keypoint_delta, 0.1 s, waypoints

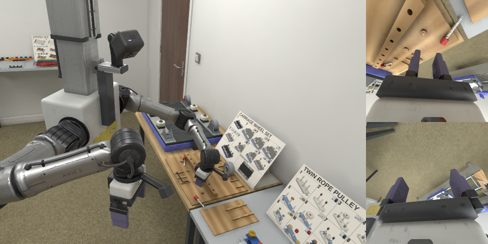R -101 494 472, 0 100 0, -24 0 -97, 94. L 148 844 992, -13 98 16, -54 6 -84, 30. Base. Camera 932, 3 46 89, 100 -7 0

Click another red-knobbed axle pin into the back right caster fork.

R500499500500500499500500499 L493505463489497510508503494 B500500499
